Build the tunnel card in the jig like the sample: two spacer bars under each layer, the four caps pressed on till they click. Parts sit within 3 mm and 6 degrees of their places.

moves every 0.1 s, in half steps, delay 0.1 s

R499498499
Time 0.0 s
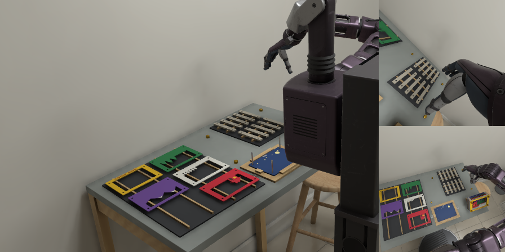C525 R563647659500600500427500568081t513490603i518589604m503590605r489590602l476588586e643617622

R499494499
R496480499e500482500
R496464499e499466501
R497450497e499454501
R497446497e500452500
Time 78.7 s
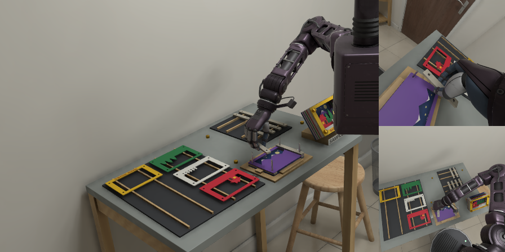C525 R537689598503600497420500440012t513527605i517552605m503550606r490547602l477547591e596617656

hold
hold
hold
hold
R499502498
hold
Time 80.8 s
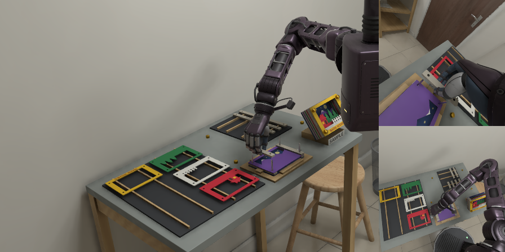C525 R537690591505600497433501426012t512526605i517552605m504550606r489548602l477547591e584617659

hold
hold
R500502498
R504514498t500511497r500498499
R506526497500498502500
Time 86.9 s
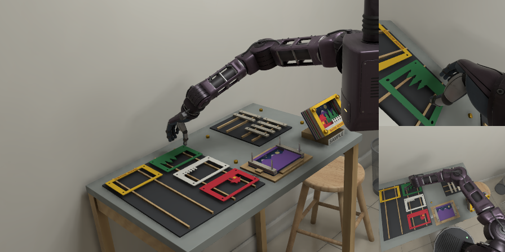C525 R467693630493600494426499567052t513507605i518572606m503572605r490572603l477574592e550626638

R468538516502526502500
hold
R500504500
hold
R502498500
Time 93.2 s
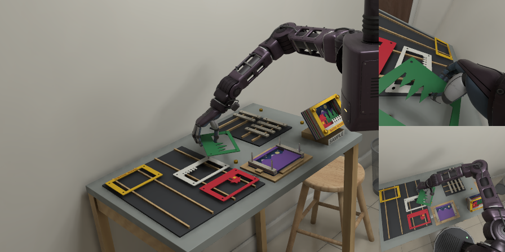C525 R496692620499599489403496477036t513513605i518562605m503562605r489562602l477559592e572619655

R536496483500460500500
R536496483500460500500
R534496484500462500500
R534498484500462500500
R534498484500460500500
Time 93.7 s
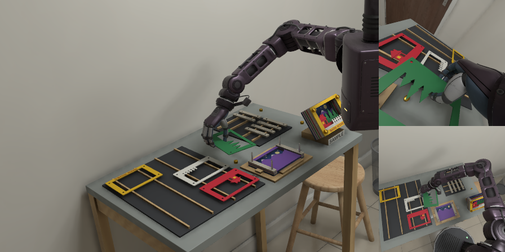C525 R505691616503599489416496445036t513513605i518562605m503562605r489562602l477559592e576618656

R534496484498460500500
R534496484498460500500
R534496484500462500500
R534496484500462500500
R534496484500462500500
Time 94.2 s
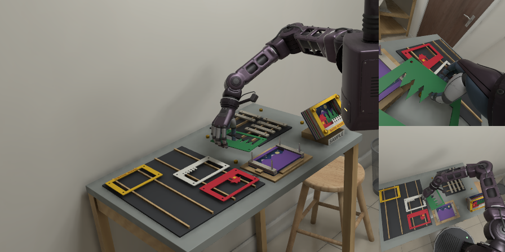C525 R514691612506599490441496420036t513513605i518562605m503562605r489562602l477559592e579621657

R534498484500462498500
R534496484500462498500
R534496484498462500500
R534498484498460500500e490494497
R534498484500462500500e492498497
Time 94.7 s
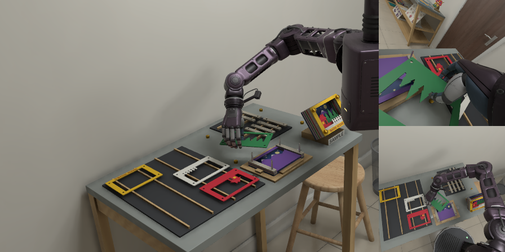C525 R523690609510599492472495404036t513513605i518562605m503562605r489562602l477559592e579622657

R536496483500462500500t498515498e492500497
R536496483500462498500
R536496483500462498500
R536498481500462500500
R538498481500462500500
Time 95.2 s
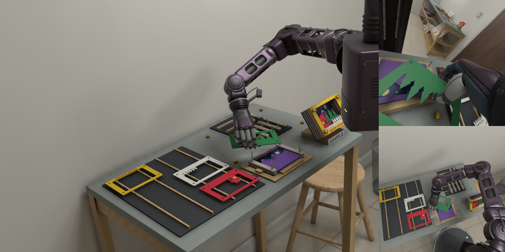C525 R532689605512599495507495400036t511513605i518562605m503562605r489562602l477559592e576621656

R540498481500462498500t501515497i499493499
R540498481500462498500
R542500481500462500500
R542500481500462500500
R544500480500462498500
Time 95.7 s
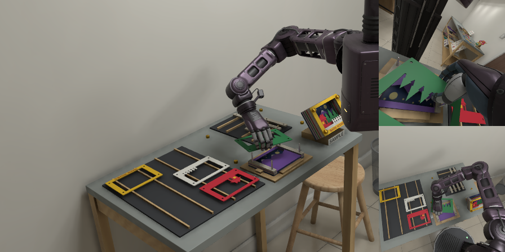C525 R542689600513599500541494409036t512513605i517562606m503562605r489562602l477559592e574622655

R544504480500464498500e483496492
R542510481500464500500e481498490
R530510484500472500500e487504494
R517506492500486498500
hold
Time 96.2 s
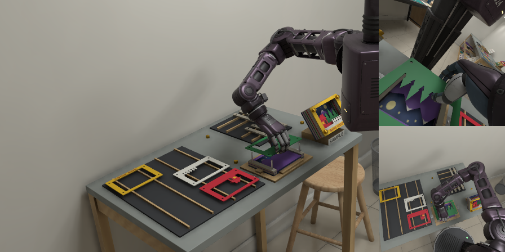C525 R553691596513599504567494426036t512513605i517562606m503562605r489562602l477559592e570623653

hold
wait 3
R499500496
hold
R500500498
hold
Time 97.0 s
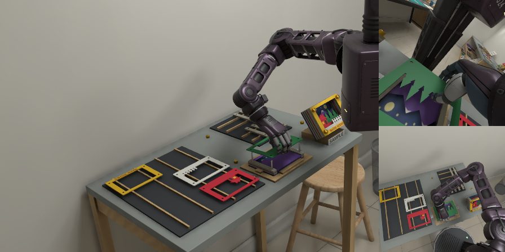C525 R553691596514599504568493427036t512513605i517562606m503562605r489562602l477559592e569623653

hold
R504506499
R506514499500502502500
R506516499
R504512499
R500506498
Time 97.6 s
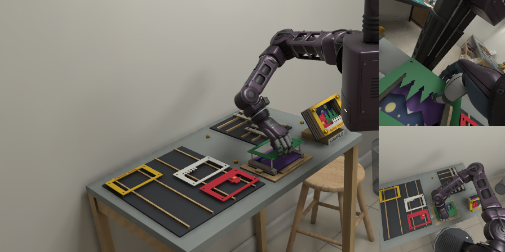C525 R554694596513599504568494427036t512513605i517562606m503562605r489562602l477559592e570624653

hold
hold
hold
R502502498
R502508498
R502520498502500502500
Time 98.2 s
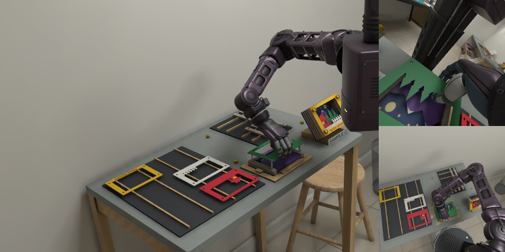C525 R554695596513599503568494427036t512513605i517562606m503562605r489562602l477559592e570624653

R502532498504500503500
R502536498506500503500
R502530498506500503500
R502518498
hold
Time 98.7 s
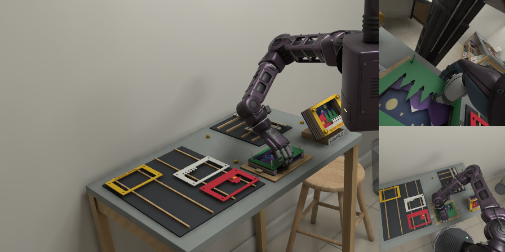C525 R554703596511599508568498427036t512513605i517562606m503562605r489562602l477559592e568628651

hold
hold
Rt500508499i500496499m500498499r500499500
Rt500499500i500499500m500499500r500499500
Rt500498500i500502500m500502500r500502500l500502500
Rt500496500i500505500m500504500r500505500l500505500
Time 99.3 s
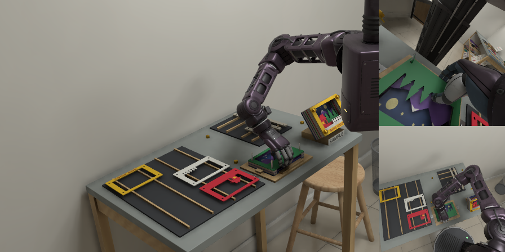C525 R554703596510599508568498427039t512512605i517563606m503563605r489562602l477559592e568628651

Rt500493500i500510500m500510500r500509500l500514500
Rt500495500i500508500m500508500l501511500
Rt500498500i500504500r500505500
Rm500501500l500503499
R500492498i501500500
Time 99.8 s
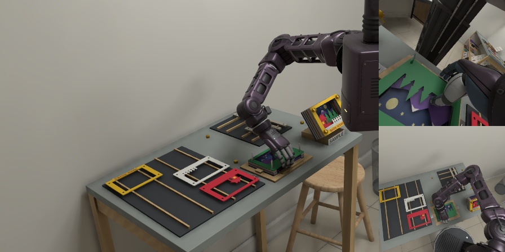C525 R554703596510599508568498427053t512506605i517572606m503572605r489572602l477571592e568628651

R500476498
R500460498
R502450498
R502458498
R502476498
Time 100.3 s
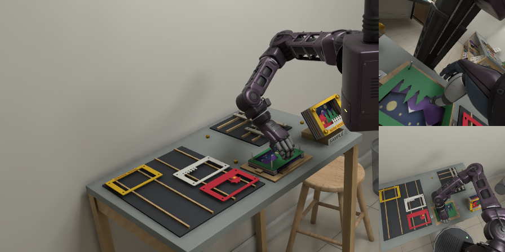C525 R554694596510599508568499427053t512506605i518572606m503572605r489572602l477573591e570625653

R500494498500500500500
R500500498
hold
R502494498t500512500i500489500m500488500r500488500l500487500
R500482498e500486502
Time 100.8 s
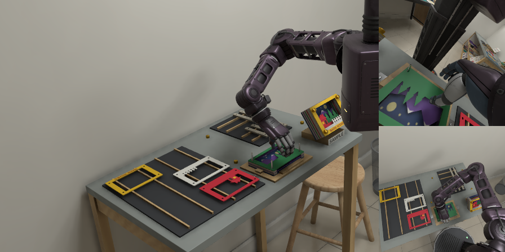C525 R554693596510599508568499427052t512507605i518572606m503571605r489572602l477573592e570624653

R500480498t500511500i500489500m500488500r500488500l500489500
Rt500504500i500493500r500495500l500495500
R502496498t500503500i500495500m500496500r500496500
Rm500499500
Rt501505499i500496499m500498499
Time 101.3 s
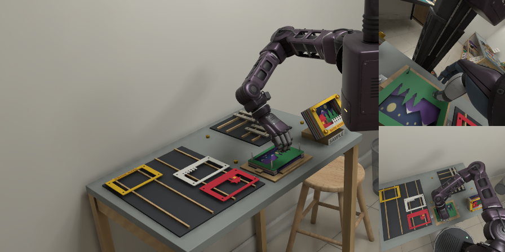C525 R554690596510599508568499427025t512519605i518557606m503557606r489557602l477558592e570622653

Rt501503499i500498499 B499496496
Rt500502500i500501500m500499500 B495485485
Ri500502500 B489472472
Rm500501500 B484461462
B482458458
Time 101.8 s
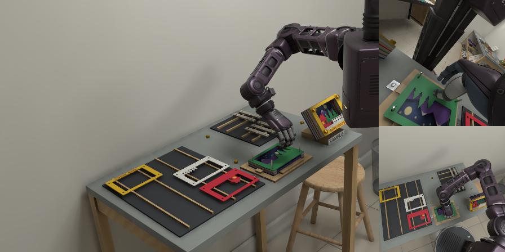C525 R560690606511599507564499423021t513522604i518556605m503556605r489556602l477558592e578622661

B484462462
B489474474
B496488489
hold
hold
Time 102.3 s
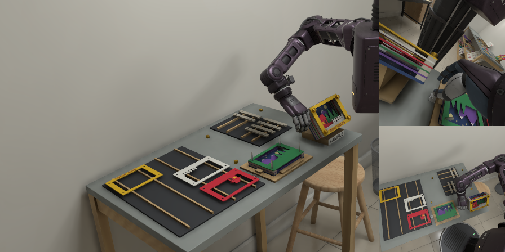C525 R576690626511599506556499417021t513523605i518556605m503557605r489556602l477558592e600622680

hold
hold
hold
hold
hold
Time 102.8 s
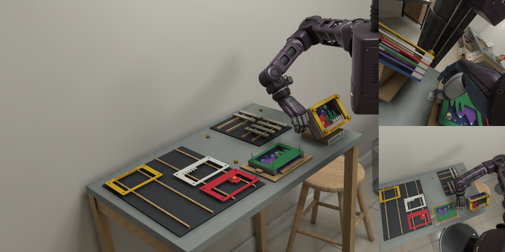C525 R575690626511599506556499417021t513523605i518556605m503557605r489556602l477558592e599622680

R486502523500512500500
R471504550501526502500
R464504562501532502500
R462504563501536502500
R461504561501536502500
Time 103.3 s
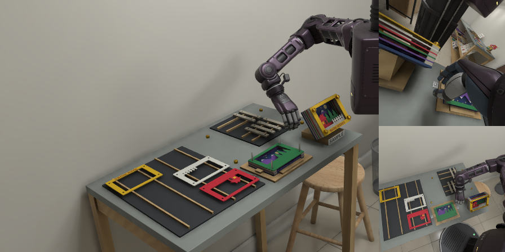C525 R569691636512599504540499408021t513523605i518556605m503557605r489556602l477558592e604621681

R463504559501536502500
R466504556501536502500
R468504555501536504500
R468504555503538503500
R467502553502536501500
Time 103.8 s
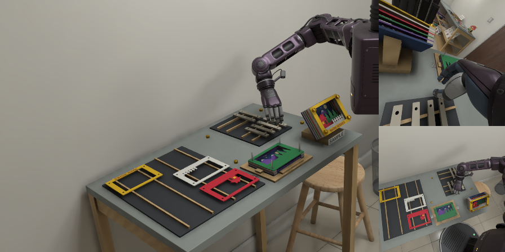C525 R559692651510599500507499400021t513523605i518556605m503557605r489556602l477558592e609621682

R467502551501536502500
R467504551501536502500
R469504552502536501500e496496499
R469504552503538503500
R467504553503538503500
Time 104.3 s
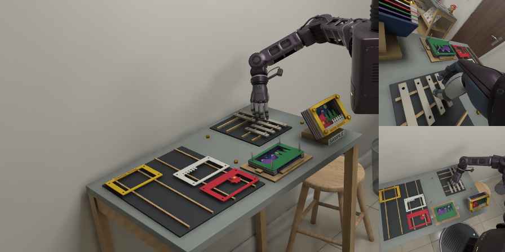C525 R550693666509600497474500403021t513523605i518556605m503557605r489556602l477558592e609622682

R467504553502536501500
R465504554502536501500
R466506556502536501500
R465508560502536501500
R463510560503536503500
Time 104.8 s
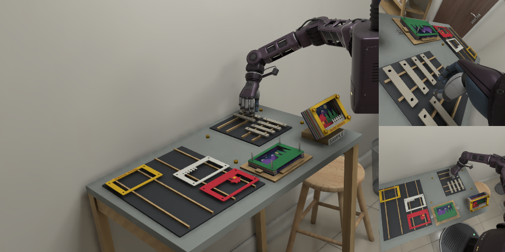C525 R541695681507600496443501418021t513523605i518556605m503557605r489556602l477558592e606623682

R465516558503534503500
R467520551502530501500
R480514531502520501500
R493506510
hold
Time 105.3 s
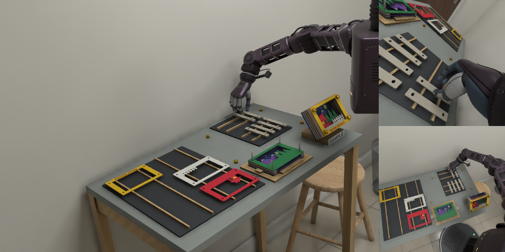C525 R534699694504600496425501434021t513523605i518556605m503557605r489556602l477558592e598629678

hold
hold
hold
R505512496
R508528498
R506532498
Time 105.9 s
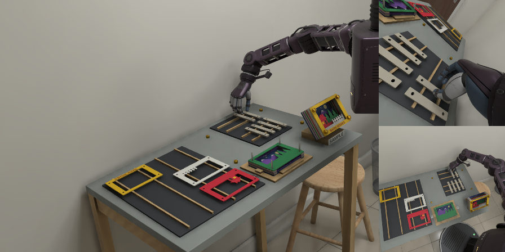C525 R534700694504600497425501434021t513523605i518556605m503557605r489556602l477558592e597629678

R503528497
R501516496
hold
hold
R501498498498500501500
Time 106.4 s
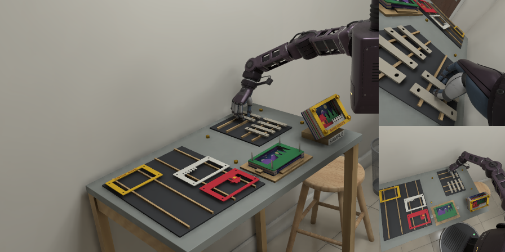C525 R535706694504600497425501434021t513523605i518556605m503557605r489556602l477558592e596633676

hold
R501498498500500500500
hold
hold
hold
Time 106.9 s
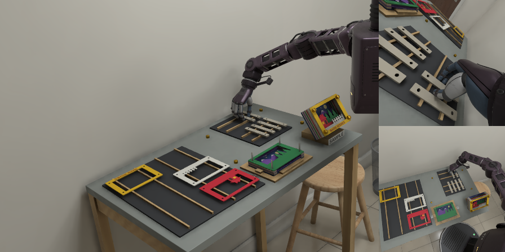C525 R535706694504600496425500434021t513523605i518556605m503557605r489556602l477558592e595634676

hold
hold
R501496498
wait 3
Rt500505500i500496500m500496500r500495500l500495500
hold
Rt500505500i500496500m500496500r500495500l500495500
Rt500505500i500496500m500496500r500495500l500495500
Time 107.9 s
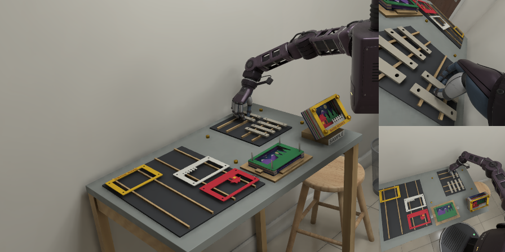C525 R535705694504600496425500434015t513526605i518554605m503554605r489553602l476555592e596633676

Rt500500499i500501500m500496500r500495500l500495500
Rt500502499i500499500m501500500r500499500
Rt500508498i500497499r501499500
Rt500513496i499494498m500499499r501499499
R502484493t500513496
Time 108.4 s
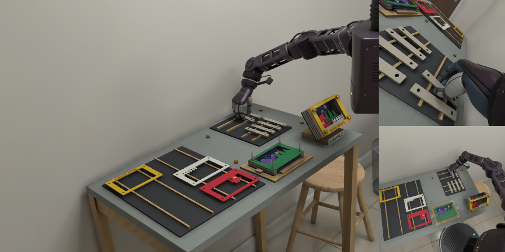C525 R535705694504600496425500434013t513526605i518553605m504552605r489550603l476549592e596633676

R504456486t500511497m500497499
R513440467500498500500i500493498
R526444437500496500500
R533460413500496500500
R536470402500496500500
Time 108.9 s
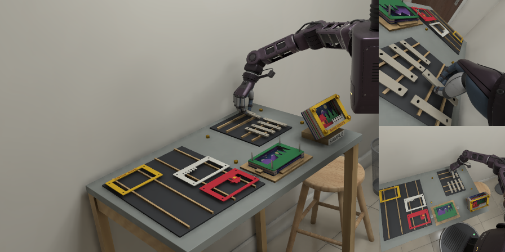C525 R537696687504600496426501433012t513528605i518553605m503552605r490550602l476548592e606625681

R536480400500496500500
R536486400498496501500
R538490400498494499500
R538494400
R536494400500496500500
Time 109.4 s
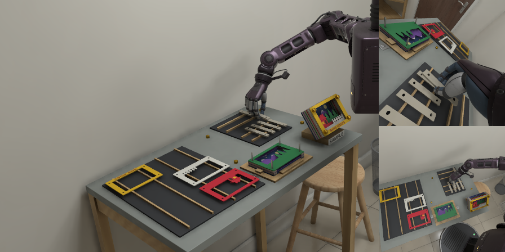C525 R547691662504600497428501431012t513528605i518553605m503552605r490550602l476548592e620620684

R536494400500494500500
R536496400
R536498400498496499500
R536498400498496499500
R536500400500496500500
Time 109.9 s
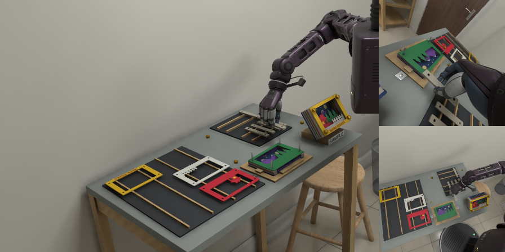C525 R556690636504600497431501428012t513528605i518553605m503552605r490550602l476548592e622620684

R534506409500496500500t499510497e470516496
R527512426e465516495
R517512449
R508508477
R502502493
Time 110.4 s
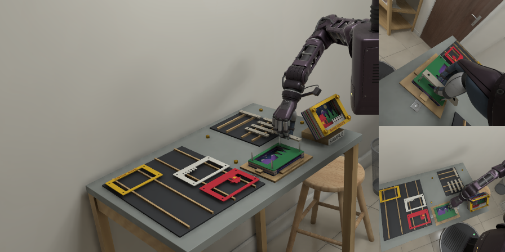C525 R564691615504600497433501426012t513528605i518553605m503552605r490550602l476548592e615624683

hold
hold
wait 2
R500502500
hold
R499502498
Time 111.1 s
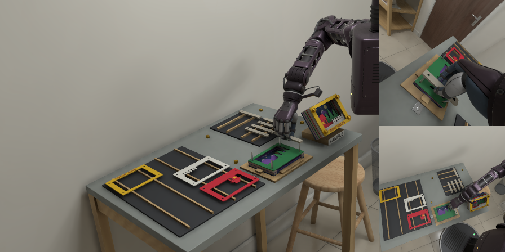C525 R564692615504600497433501426012t513528605i518553605m503552605r490550602l476548592e615624683

hold
hold
R502504499500496500500
R506506500498496501500
R506510498
R503512497499498498500
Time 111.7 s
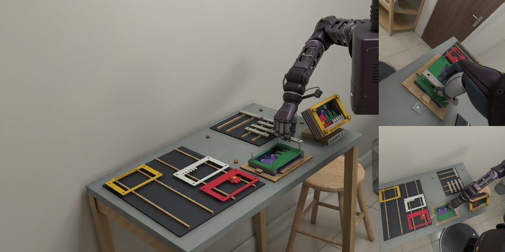C525 R564693615504600496434500425012t513528605i518553605m503552605r490550602l476548592e615624683

R499508498t498510497
R498502499500500500500
R499500498
hold
R501502498
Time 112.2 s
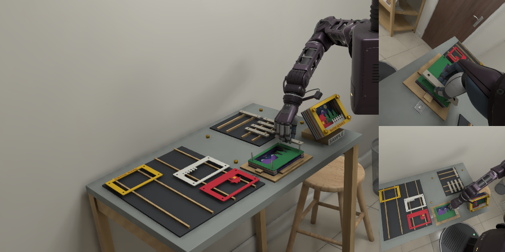C525 R565695615505600496434500424012t512528605i518553605m503552605r490550602l476548592e615625683

R501512498
R499524498
R501530498
R501528498500502500500
R501516498
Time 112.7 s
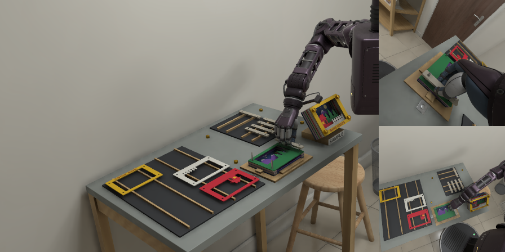C525 R565699615505600496435500424012t512528605i518553605m503552605r490550602l476548592e614627683

hold
hold
R499500498t499508498i500496499m500498499r500499500
Rt500503500i500499500m500499500
Rt500499500i500501500m500501500r500501500l500501500
Rt500497500i500503500m500503500r500503500l500504500
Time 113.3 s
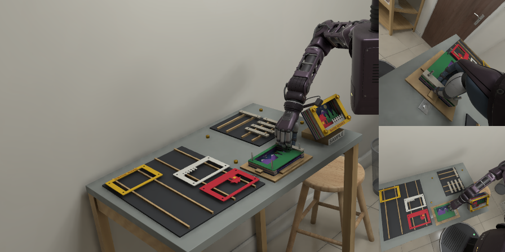C525 R565701615505600496434500425013t512527605i518553605m503552605r490550603l476548592e614628682

Rt500496500i500504500m500504500r500504500l500505500
Rt500497500
Rt500498500i500500499r500504500l500507500
Ri500499500
R499494498
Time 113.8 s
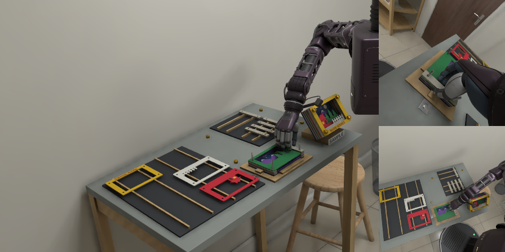C525 R565701615505600496434500425020t512523605i518557605m503556605r490555603l476555592e614628682

R500466500
R498440507
R487444541
R476464577500502500500
R468480601500504500500
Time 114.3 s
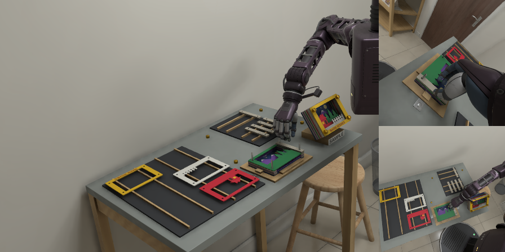C525 R564692619505600496434500425021t512523605i518556605m503556605r490557603l476559592e618623684

R468490605500506500500
R470496604502506499500
R469496602502504499500
R469498602502504499500
R468500605500504500500
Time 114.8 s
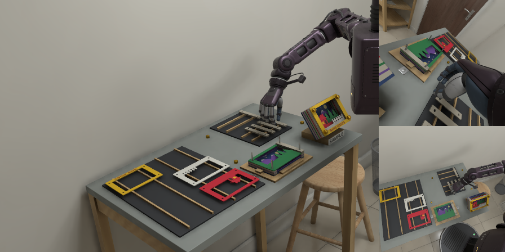C525 R556689646505600496430500428021t512523605i518556605m503556605r490557603l476559592e626618684

R470500604501506502500
R469500602502506501500
R469502602e460506499
R468506605502504499500e451506497
R470514604502506499500
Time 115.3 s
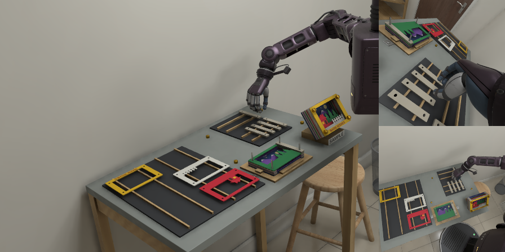C525 R548689675504600496427500431021t512523605i518556605m503556605r490557603l476559592e621620684

R471522602
R476538584502504499500
R482548561
R490536532
R498514509
